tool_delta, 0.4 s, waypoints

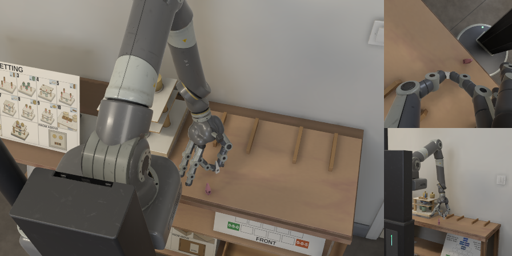R -10 1207 834, 19 92 -35, -88 0 -47, 6, tips 0 -17 175, 30 111 168, 0 12 177, -30 111 168. Camera 1302, -6 77 63, 100 7 0

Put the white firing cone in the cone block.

R483527416506500486494t500509497i500488506m500486494r500488508
